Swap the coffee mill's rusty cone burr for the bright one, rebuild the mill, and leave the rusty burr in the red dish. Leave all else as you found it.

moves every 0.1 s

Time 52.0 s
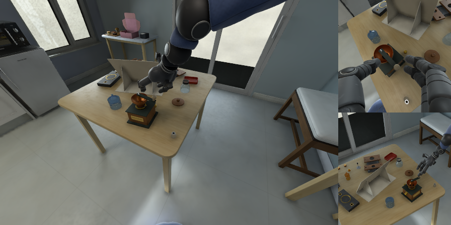C543 R483584381461577550589517543060t500453677i515535679m485536678e612466328

R499508496502497501500t500512500
Rt500502499i500496499m500496499
Rt500503500i500499500m500499500
Rt500503500
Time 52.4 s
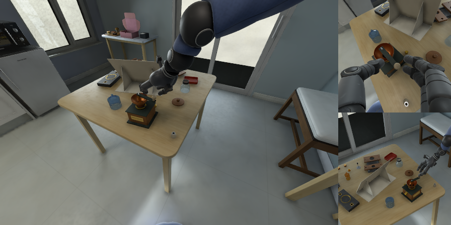C543 R483586380459576550587517546049t500462677i515533678m485533678e614468329

R499499498t500504500i500501500m500501500
hold
R499500499t500504500i500495500m500496500
R499505500t500505500m500495500
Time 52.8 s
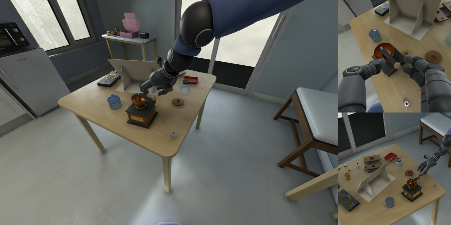C543 R483587380459576550587517546043t500466677i515531678m485532678e614468329

R499511500t500505500i500495500
R499516500m500498500
R499518500501501499500t500510497i500492498m500493498
R499515499t500504499i500497499m500497499e494507509
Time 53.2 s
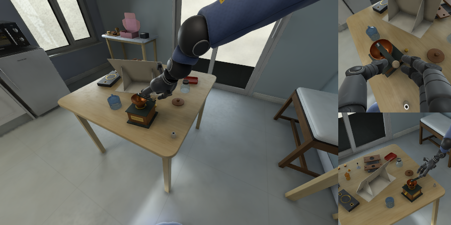C543 R483593380460576551588516545033t500471676i515527678m485528678e612472333

R499510499t500509497i500492498m500493498e498506506
R500504499t500496502i500503501m500502501e502505503
Re503503502
hold
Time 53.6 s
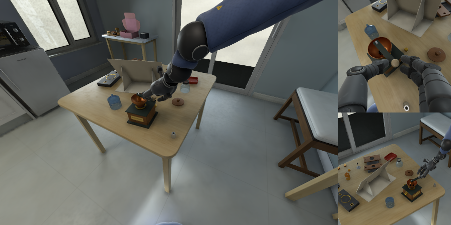C543 R483596380460576551588516545031t500473676i515526678m485526677e610473334

Rt500504501i500496501m500497501
Rt500505500i500495500
Rt500506500i500495500
R499499499t500506500i500494500m500495500
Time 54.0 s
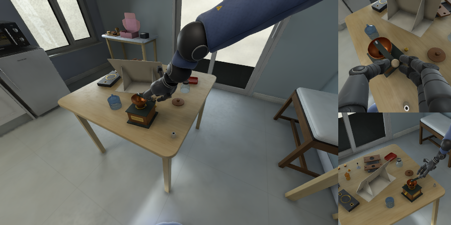C543 R483596380460576551588516545022t500477677i515522678m485523678e610473334

Rt500506500i500495500m500495500
Rt500506500i500495500m500495500
Rt500501500i500494500m500495500
Ri500494500m500495500
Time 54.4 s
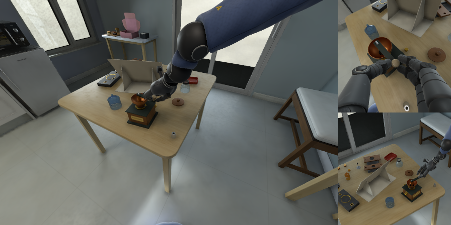C543 R483596380460576551588516545013t500481677i515517679m485517678e610473335

Ri500499499m500495500
Rm500494500
Rt500503499i500497499m500499500
Rt500513495i500489497m500493497
Rt500520491i500483494m500487494
Rt500521490i500483493m500486493
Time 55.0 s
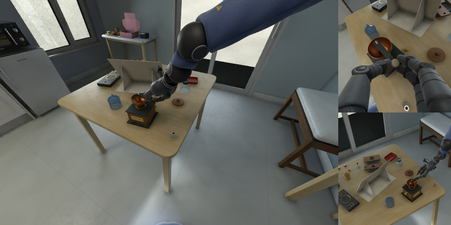C543 R483596380460576551588516545010t500482677i515515678m485514678e610473335

R498497499499500498500t500520491
R498494500498500494500t500520491i500483493
R496490500497500489500t500520491m500486494
R495488500495500486500t500522490i500482493m500485494
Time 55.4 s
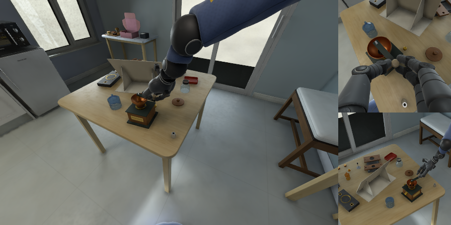C543 R483595380467581549589510545008t500483676i515514678m485513677e604467333

R495486500495500487500t500523489i500481492m500484493
R496484500497500492500t500526488i500479491m500482492e482483490
R498482499t500526487i500478490e494488489
R499482498500500499500
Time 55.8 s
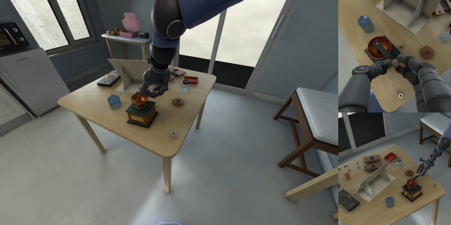C543 R482588381477587545590501545008t500483676i515514678m485513677e595459328

R500486499
hold
R499498500
hold
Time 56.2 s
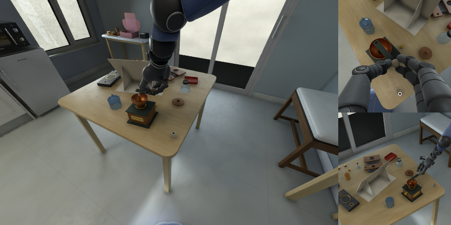C543 R482585381478587545590500545008t500483676i515514678m485513677e595457327

hold
R498493497
R498489494
R496497486
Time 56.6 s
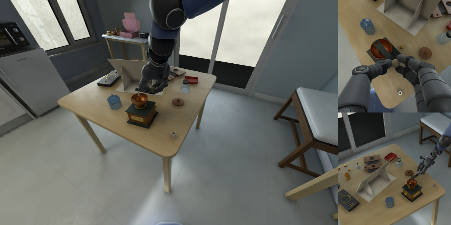C543 R482583380478587545590500544008t500483676i515514678m485513677e596456325

R493509476
R490520468500499499500e482499506
R489526464e475499508
R490531462e471502511
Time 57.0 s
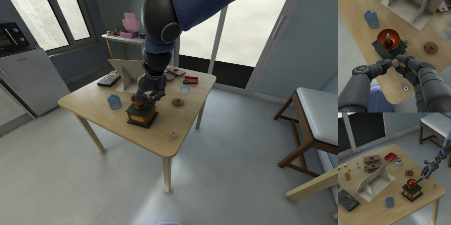C543 R478591367478587545589499545008t500483676i515514678m485513677e588455327

R491533464e469506514
R492537471e468512519
R494542478e468519524
R496546487e470526528
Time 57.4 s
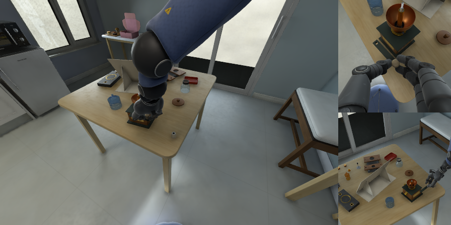C543 R475607355478587545589499545008t500483676i515514678m485513677e572459335

R498546494e475531530
R499542497e480531527
R500536498
R500527499500500499500
